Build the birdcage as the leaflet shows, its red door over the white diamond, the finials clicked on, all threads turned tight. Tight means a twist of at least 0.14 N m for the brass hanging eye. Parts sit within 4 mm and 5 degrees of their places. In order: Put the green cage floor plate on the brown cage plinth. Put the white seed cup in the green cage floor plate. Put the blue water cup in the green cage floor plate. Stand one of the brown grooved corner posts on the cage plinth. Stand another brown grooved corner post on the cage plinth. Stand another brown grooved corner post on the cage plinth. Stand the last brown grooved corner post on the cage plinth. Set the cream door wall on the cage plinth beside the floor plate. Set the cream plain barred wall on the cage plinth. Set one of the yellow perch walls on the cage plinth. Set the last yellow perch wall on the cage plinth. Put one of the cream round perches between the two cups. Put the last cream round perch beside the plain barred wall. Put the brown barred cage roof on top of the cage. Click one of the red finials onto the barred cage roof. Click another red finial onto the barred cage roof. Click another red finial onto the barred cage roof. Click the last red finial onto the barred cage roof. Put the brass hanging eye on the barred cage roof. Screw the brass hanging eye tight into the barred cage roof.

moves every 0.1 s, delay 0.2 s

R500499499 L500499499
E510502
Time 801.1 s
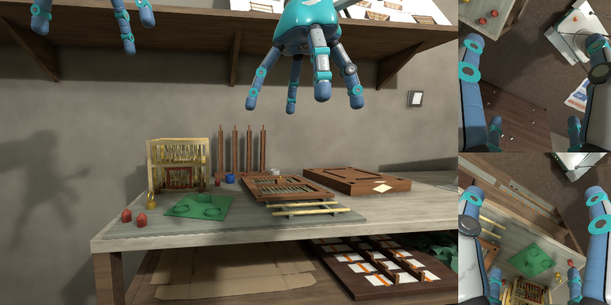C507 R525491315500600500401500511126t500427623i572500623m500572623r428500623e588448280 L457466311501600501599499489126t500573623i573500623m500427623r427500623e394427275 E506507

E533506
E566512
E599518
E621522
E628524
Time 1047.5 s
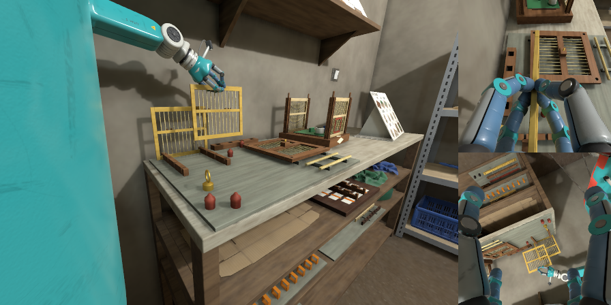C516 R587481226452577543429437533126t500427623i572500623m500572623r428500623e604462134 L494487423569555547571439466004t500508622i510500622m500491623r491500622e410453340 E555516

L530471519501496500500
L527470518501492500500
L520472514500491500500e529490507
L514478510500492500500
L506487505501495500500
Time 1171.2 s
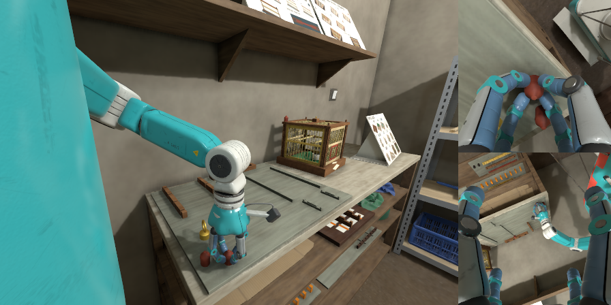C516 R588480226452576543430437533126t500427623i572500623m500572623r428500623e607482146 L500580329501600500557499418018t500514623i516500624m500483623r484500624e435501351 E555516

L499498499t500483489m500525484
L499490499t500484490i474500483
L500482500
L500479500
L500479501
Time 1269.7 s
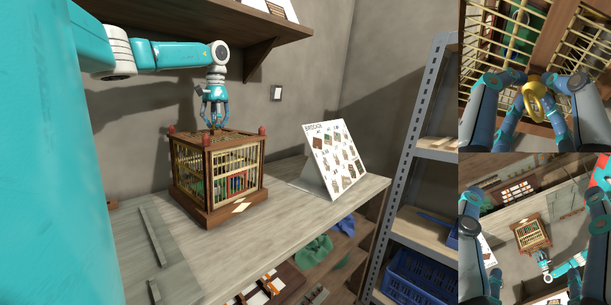C516 R588481226452576543430437533126t500427623i572500623m500572623r428500623e607483145 L488520404498600502404499471022t500518623i519500623m500483623r483500623e436477354 E555516

L499498499500539500500
L499499499499550501500
L499499500499553501500
L500499500499553501500
L499499500499552501500
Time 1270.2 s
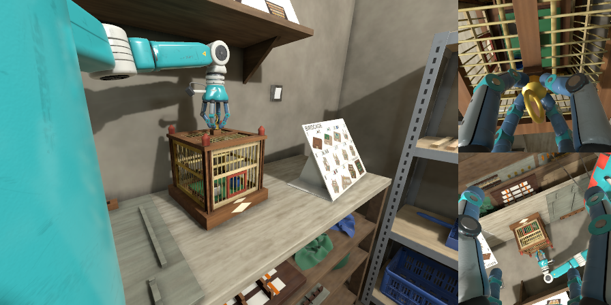C516 R588481226452576543430437533126t500427623i572500623m500572623r428500623e607483145 L488520404499600502408498538020t500517623i518500623m500483623r484500623e436476355 E555516

L499499500500553501500
L499499500500553501500
L499499500499553501500
L499499500499553501500
L499499500499553501500
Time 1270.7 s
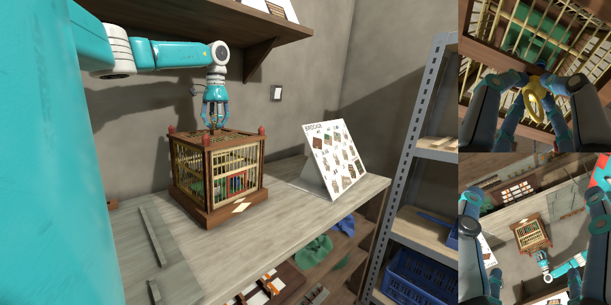C516 R588481226452576543430437533126t500427623i572500623m500572623r428500623e607483146 L488520404498600502482498598020t500517623i518500623m500483623r484500623e436476355 E555516

L499499500499552501500
L499499500499553501500
L499499500499553500500
L499499500499553500500
L499499500500553501500
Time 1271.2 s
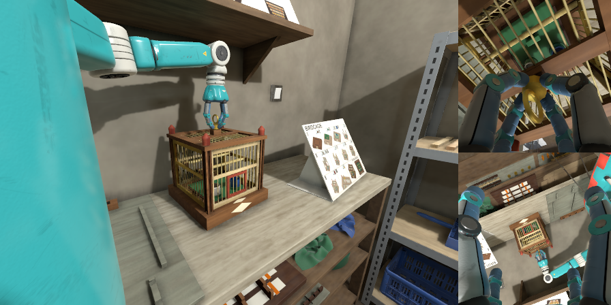C516 R588481226452576543430437533126t500427623i572500623m500572623r428500623e607483145 L488520404498600502573500568020t500517623i518500623m500483623r484500623e436476355 E555516

L499499500500553501500t500489495m501516492r514500493
L499499500499553501500t500490495m501515492r513500493
L499499500499552501500m501515492
L499499500499552501500t500489494i484500492m501517491r515500492
L499499500499553501500t500489495i485500493m501516492r514500493
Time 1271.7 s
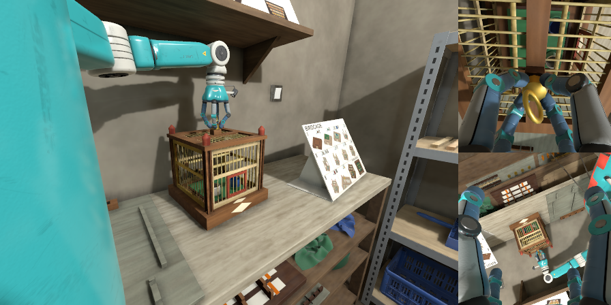C516 R588481226452576543430437533126t500427623i572500623m500572623r428500623e607483146 L488520404498600502599502486020t500517623i518500623m500483623r484500622e436475354 E555516

L499499500499553501500t500490495i486500494m501515493r513500494
L499499500499553501500m501515493
L500499499499553501500m501515493
L500499499499553501500
L499499500499553501500
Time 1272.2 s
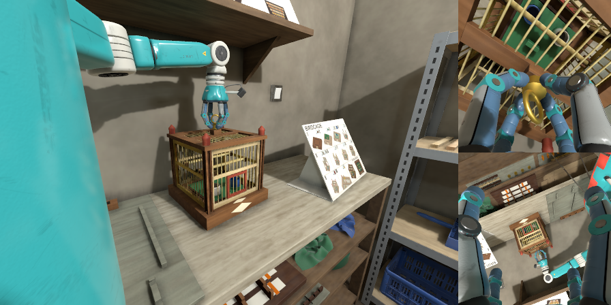C516 R588481226452576543430437533126t500427623i572500623m500572623r428500623e607483145 L488520404498600502542503409020t500517623i518500623m500483623r484500623e436475354 E555516

L499499500499553501500
L499499500499552501500
L500499500500535500500
L500499500500514500500
L499499499
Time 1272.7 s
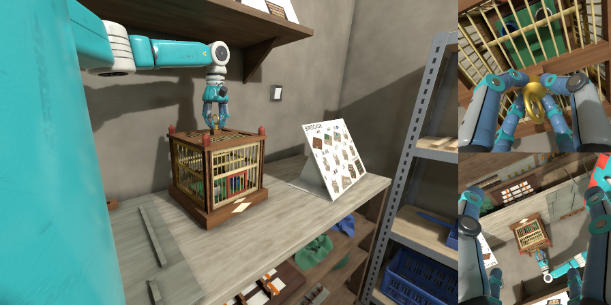C516 R588481226452576543430437533126t500427623i572500623m500572623r428500623e607483145 L488520404499600502447501415020t500517623i518500623m500483623r484500623e435475354 E555516

hold
Lm501515493
Lt500491496i488500495m501513494r511500495
Lt500496499i495500498m500506498r505500498
Lt500501500i501500500m500499500r499500500
Lt500502500i502500500m500498500r498500500
L500499500500498500500t500503500i503500500m500497500r497500500
L500499500500482500500t500504500i504500500m500496500r496500500
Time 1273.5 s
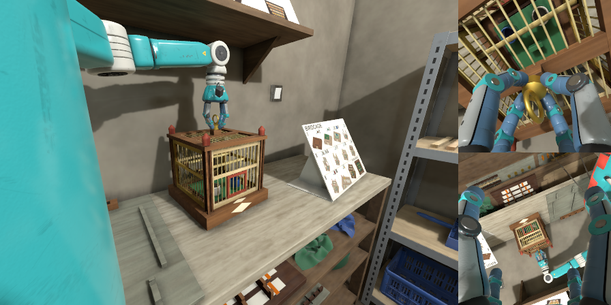C516 R588481226452576543430437533126t500427623i572500623m500572623r428500623e607483145 L488520404498600502445501416023t500519623i519500623m500482624r482500623e435475354 E555516

L499499500501461499500
L499499500501451499500m500496500r497500500
L499498499501448499500
L500498499501447499500
L499498500501447499500
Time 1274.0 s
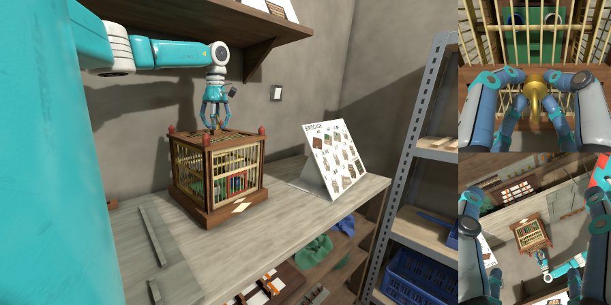C516 R588481226452576543430437533126t500427623i572500623m500572623r428500623e607483145 L488520404498600502510502401032t500523623i523500623m500477624r478500623e436475354 E555516

L499499500501447499500
L499499499501448499500
L499499499501448499500
L499498499501447499500r499500501
L500498500501447499500r499500501
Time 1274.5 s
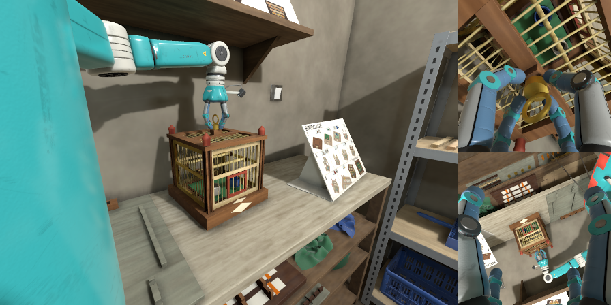C516 R588481226452576543430437533126t500427623i572500623m500572623r428500623e607483145 L488520404498600502589502455033t500523623i523500623m500476624r478500623e435475354 E555516

L500499500501448499500r499500500
L499499499501448499500
L499499499501447499500
L499498500501447499500
L500499500501447499500
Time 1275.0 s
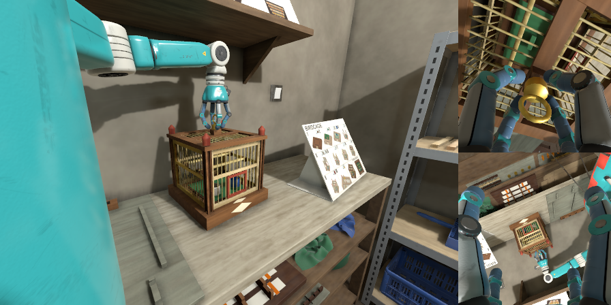C516 R588481226452576543430437533126t500427623i572500623m500572623r428500623e607483145 L488520404499600502587500550033t500523623i523500623m500476624r477500623e435475354 E555516

L500499499501447499500
L499499499501447499500
L499498499501447499500
L499498500501447499500e500506500
L499499500500447499500
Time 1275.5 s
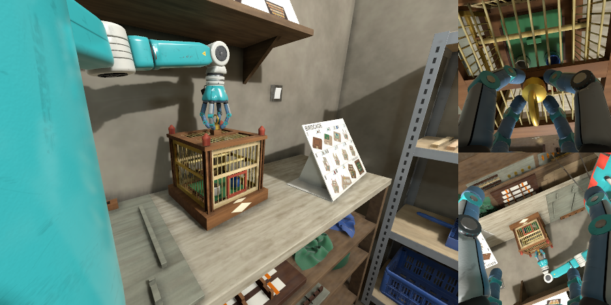C516 R588481226452576543430437533126t500427623i572500623m500572623r428500623e607483145 L488520404499600503505497600033t500523623i523500623m500476624r477500623e435475354 E555516

L499500500500447499500
L500498499501447499500
L500498499501447500500
L499498500501448499500
L499499500501448499500
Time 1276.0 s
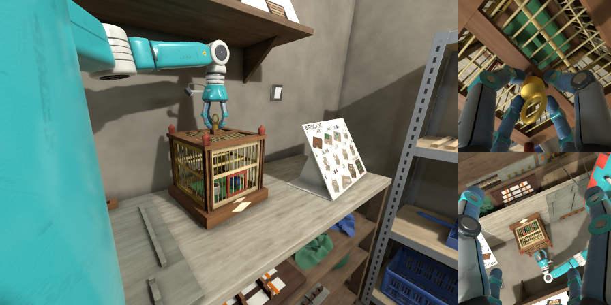C516 R588481226452576543430437533126t500427623i572500623m500572623r428500623e607482146 L488520404499600502424497566033t500523623i523500623m500476624r477500623e436476354 E555516

L499499499501447499500
L500499499501448499500
L500498499500465499500
L499498500500486500500
L499499500
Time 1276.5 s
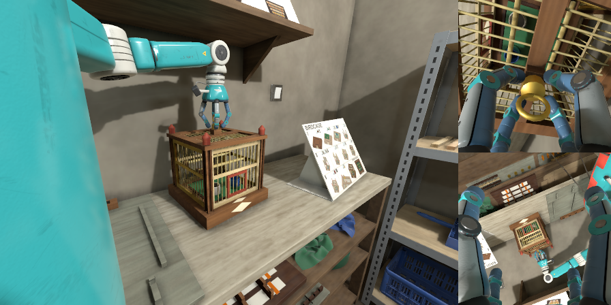C516 R588481226452576543430437533126t500427623i572500623m500572623r428500623e607483146 L488520404498600502404499473033t500523623i523500623m500476624r477500623e436477355 E555516

hold
Lt500497500i497500500m500504500r503500500
Lt500494500i494500500m500506500r505500500
Lm500506500r505500500
Lt500494500i494500500m500507500r505500500
Li499500499m500507499r505500500
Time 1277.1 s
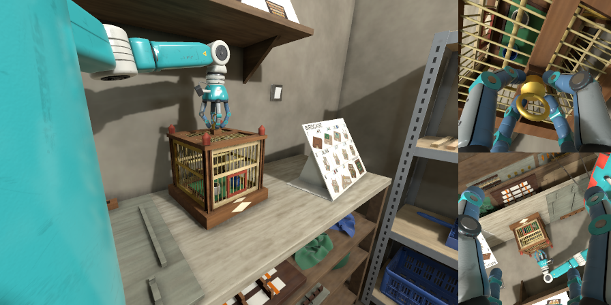C516 R588481226452576543430437533126t500427623i572500623m500572623r428500623e607483146 L488520404498600502404499471026t500519623i520500624m500480624r479500623e436477355 E555516

Lt500500499m500502499r505500500
Lt500500499r506500500
Lt500493497i490500497m500510496r506500497
Lt500488495i483500493m500517492r511500493
Lt500487494i482500492m500518491r513500492
L500498499500502499500t500488495m500517492
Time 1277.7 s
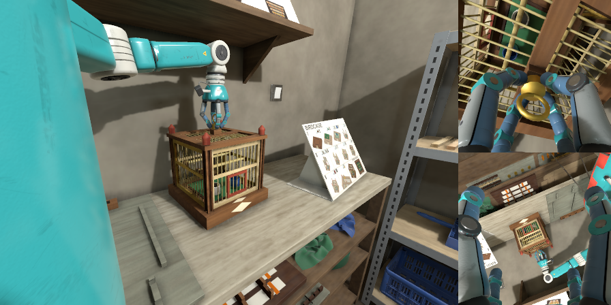C516 R588481226452576543430437533126t500427623i572500623m500572623r428500623e607482146 L488520404498600502404499471021t500517623i519500624m500483624r484500624e436477355 E555516

L500498499500518500500
L499498500499539501500t500488494m500518491r514500493
L499498500499550501500i483500492
L499498499499552500500t500487494
L499498499499553501500i482500491m501519490r515500492
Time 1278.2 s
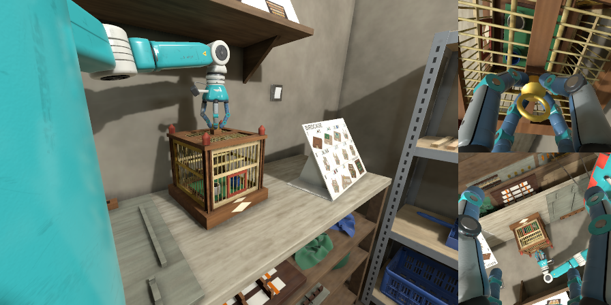C516 R588481226452576543430437533126t500427623i572500623m500572623r428500623e607482146 L488520404498600502400498509020t500516624i518500623m500483624r485500623e436476355 E555516

L499498499500553501500m501519490
L499498499500552501500i481500491m501520490
L499498500499553501500t500486493r516500491
L499498500499553501500i481500490m501520489
L499499500499553501500i480500490m501521489
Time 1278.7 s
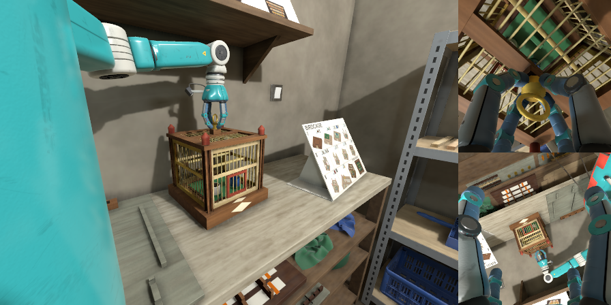C516 R588481226452576543430437533126t500427623i572500623m500572623r428500623e607482146 L488520404498600502453497588019t500516624i518500624m500483624r485500623e436476354 E555516

L499498500499553501500m501521489r517500491
L499498500499553501500t500485492i480500489m501522488
L499499500499553500500m501522488r517500490
L499498499499553500500i478500488m501523488r518500490
L499498499500553501500m501523488
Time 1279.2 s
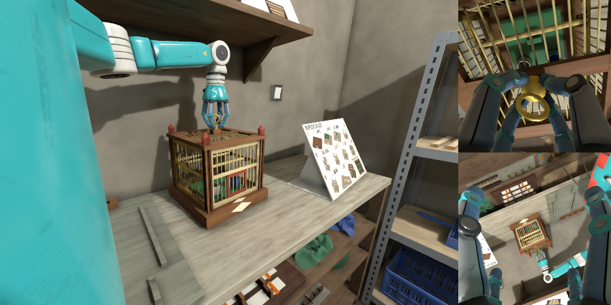C516 R588481226452576543430437533126t500427623i572500623m500572623r428500623e607482146 L488520404498600502550499587019t500516623i518500624m500483624r485500623e436476354 E555516

L499498500500553501500
L499498500499553501500
L499499500499553501500m501523487
L499499500499553501500m501523487
L499498500499553501500m501523487
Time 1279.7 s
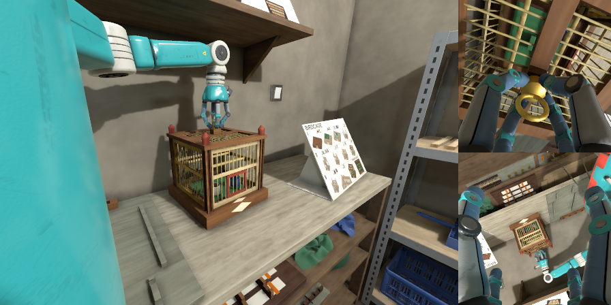C516 R588481226452576543430437533126t500427623i572500623m500572623r428500623e607483146 L488520404498600502600502505019t500516623i518500624m500483624r485500623e436475354 E555516

L499499500499552501500m501523487
L499499500499553501500m501523487
L499499499499553501500m501523487
L500499500499553501500m501523487
L500499500499553501500m501523487
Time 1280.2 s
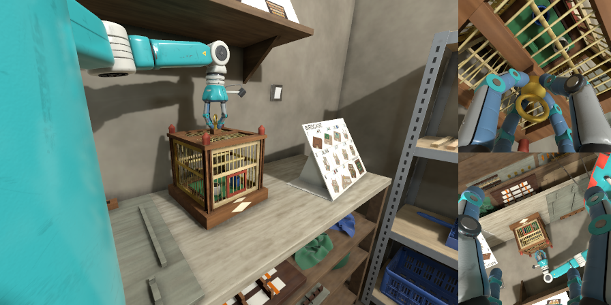C516 R588481226452576543430437533126t500427623i572500623m500572623r428500623e607483146 L488520404498600502559503419019t500516623i518500624m500483624r485500623e435475354 E555516

L500499499499553501500m502523487
L499499499499553501500m502523487
L499499500499552501500m502523487
L499499500500536501500i479500488m502523487
L500499499500516500500i476500487m502517490r514500492
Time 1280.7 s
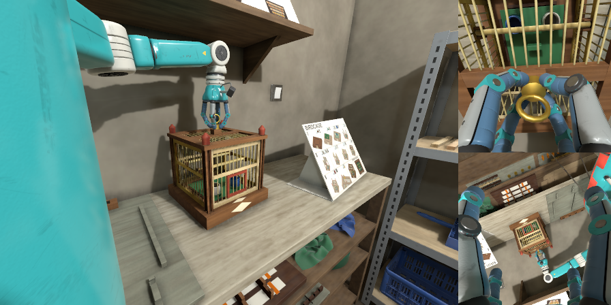C516 R588481226452576543430437533126t500427623i572500623m500572623r428500623e607483146 L488520404498600502475502403020t500517624i518500624m500483624r484500623e435475354 E555516

Lt500481490m502516491
Li477501488m502516491r515501492
Li477501488m502517491r516501492
Lt500484492i481501490m502515492r514501493
Lt500493497i492501496m501507497r506501497
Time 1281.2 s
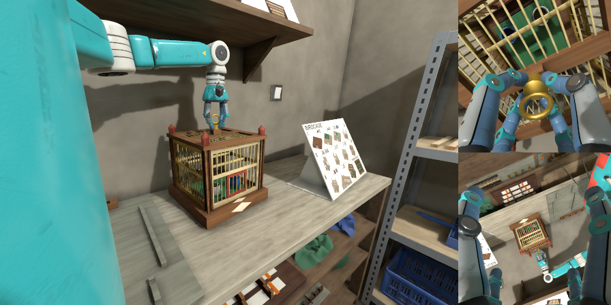C516 R588481226452576543430437533126t500427623i572500623m500572623r428500623e607483146 L488520404499600502445501416020t500519624i519500624m500486623r485500622e435475354 E555516

L499499500500500500500t500501500i501500500m500499500r499500500
Lt500502500i502500500m500499500r498500500
L499499499500498500500t500503500i503500500m500498500r497500500
L499499499500484500500t500504500i504500500m500497500r496500500
L499499500501466499500t500504499i504500499m500492499r495500500
L500498500501455499500t500502499i502500499
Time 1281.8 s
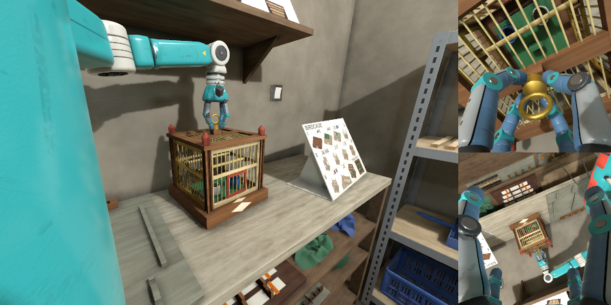C516 R588481226452576543430437533126t500427623i572500623m500572623r428500623e607483146 L488520404498600502446501416024t500521624i521500624m500483624r483500623e435475354 E555516

L500498499501452499500t500500499m500495499r497500500
L500498499501452499500m500499500
L499499500501453499500
L499498500501452499500
L499499499501452499500i499500500
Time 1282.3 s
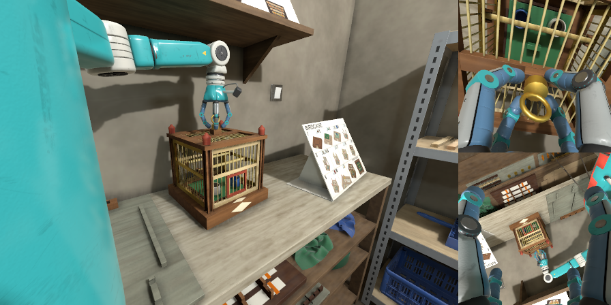C516 R588481226452576543430437533126t500427623i572500623m500572623r428500623e607483146 L488520404498600502530503405034t500524623i524500623m500476623r478500623e435475354 E555516

L499499499501452499500
L499498499500453499500
L499498500500469499500
L500499500500488500500
hold
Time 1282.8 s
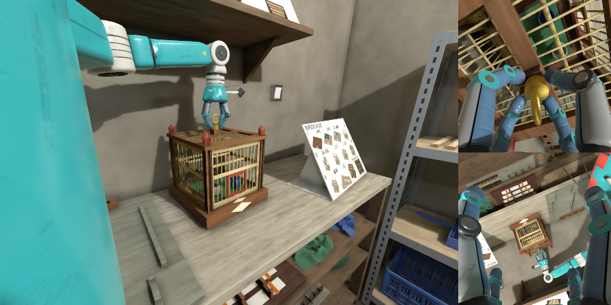C516 R588481226452576543430437533126t500427623i572500623m500572623r428500623e607483146 L488520404498600502592502462034t500524623i523500623m500477623r477500623e435475354 E555516

hold
Lt500497500i498500500m500502500r501500500
Lt500495500i496500500m500504500r504500500
Lt500495500m500505500
Lt500495500i496500500m500505500r504500500
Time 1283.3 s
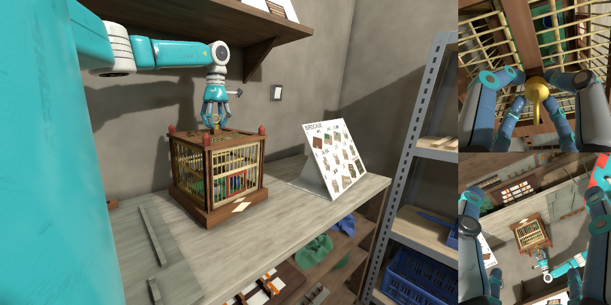C516 R588481226452576543430437533126t500427623i572500623m500572623r428500623e607483146 L488520404498600502594502466030t500521623i522500623m500478623r478500623e436475354 E555516

Lt500500499i496500500m500505500r499500500
Lt500500499i496500500m500505500
Li496500500m500500499
Li499500500m500501499
Lt500494498i494500497m500508496r508500497
Lt500490496i487500493m500516493r515500494
L499498499500501500500t500486493i482500489m500521489r520500490
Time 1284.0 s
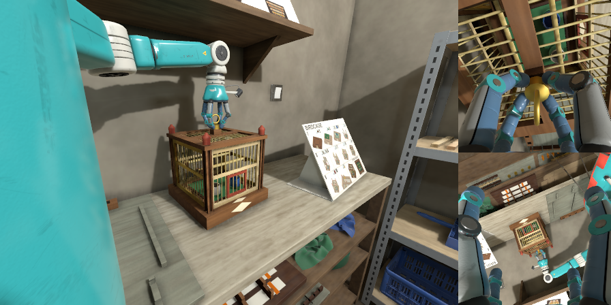C516 R588481226452576543430437533126t500427623i572500623m500572623r428500623e607482146 L488520404498600502594502466022t500519623i516500623m500484623r479500623e436475354 E555516

L499498499500515500500t500490496i487500494m500514494r514500494
L499498499500534500500t500491496i490500495m500512495r513500495
L500498499500544500500t500490495i488500494m500513493r515500493
L499498499499546501500t500488494i487500493m500516491r517500492
L499499499499546501500t500487494i484500491m500518490r517500491
L500499499499547501500
